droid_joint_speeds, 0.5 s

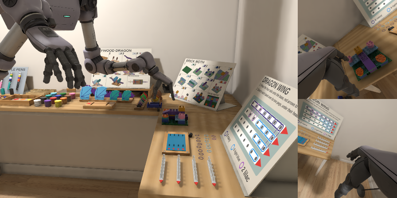R joints 7 24 133 21 -101 16, 451 -330 308, 0 0 -100, 100 0 0, 96, tips 15 -12 123, 26 105 124, 5 106 125, -16 106 122, -40 102 103. L joints -13 17 112 -2 -65 31, 410 383 104, 0 0 -100, -93 -37 0, 61, tips 15 7 124, 25 -94 128, 5 -44 75, -11 -40 66, -27 -38 60. Torso joints 633. Base. Camera 939 -767 414, -46 85 -25, 88 48 -1

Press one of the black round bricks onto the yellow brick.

[0.00, 0.00, 0.00, 0.00, 0.00, 0.00, 0.00, 0.000, 0.000, 0.000, 0.000, 0.000, 0.000, 0.000, 0.000, 0.000, 0.000, 0.000, 0.000, 0.000, 0.000, 0.000, -0.10, 0.06, 0.00, -0.07, 0.04, 0.23, 0.63, 0.001, -0.035, 0.000, -0.001, 0.022, -0.001, 0.000, 0.000, 0.000, 0.000, 0.000, 0.000, 0.000, 0.000, 0.000, 0.000, 0.000, 0.000, 0.000]
